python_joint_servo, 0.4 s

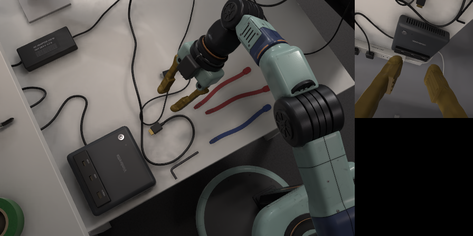R joints 98 58 56 38 80 64, 145 -379 212, 62 7 -78, -11 99 -1, 31. Torso joints 718. Camera 252 -177 895, -13 -22 -97, -88 48 1
arm.servo_j([1.709, 1.004, 0.979, 0.665, 1.396, 1.118])
arm.gripper.move(0.031)
torso.move(0.718)

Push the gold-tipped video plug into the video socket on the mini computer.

arm.servo_j([1.708, 1.003, 0.975, 0.664, 1.399, 1.121])
torso.move(0.679)
